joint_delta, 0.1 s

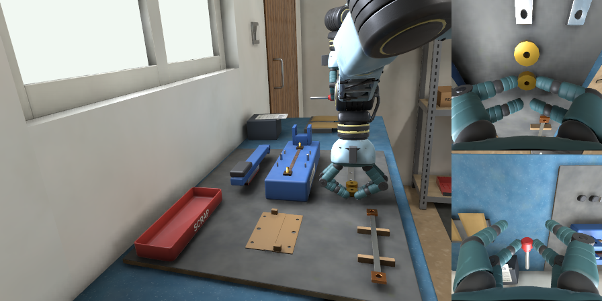R joints 124 36 -127 101 -66 71 128, 483 -162 164, 0 0 -100, -24 97 0, 57, tips 19 -37 131, 19 37 131, -19 16 131, -19 -16 131. L joints 98 56 -126 128 -106 72 -93, 346 233 8, -3 14 -99, -97 -23 0, 19, tips 18 18 108, 19 -18 109, -19 -12 105, -19 12 106. Torso joints 682. Base. Camera 195 865 336, 56 -77 -30, -82 -56 -10

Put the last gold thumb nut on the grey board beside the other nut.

R500500500500500500500501t500500500i500500500m500483493r500517493 L500500500499500500499498i500500499m500499500r500500500 B500500500
